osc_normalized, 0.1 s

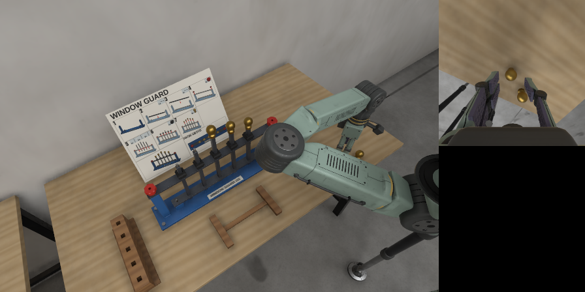R 453 -222 79, 0 0 -100, 18 -98 0, 50. Base. Camera 398 461 874, 43 -42 -80, -78 -62 -9

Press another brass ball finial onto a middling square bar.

[0.000, 0.006, -0.082, 0.000, 0.000, 0.000, 0.17, 0.000, 0.000, 0.000]
